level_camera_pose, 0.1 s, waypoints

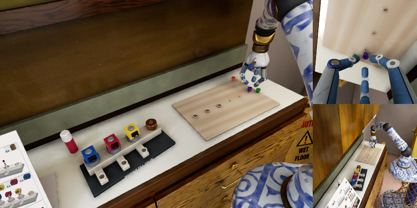R 391 500 748, 1 100 0, -38 0 93, 29, tips 0 -23 147, 19 11 147, -20 12 147. Base. Camera 562, -6 62 78, 100 9 0
R598625437501600500462500593029t500500500i500500500m500500500 B500500500

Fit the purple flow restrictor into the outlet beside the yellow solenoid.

R597626437500600500462500592029
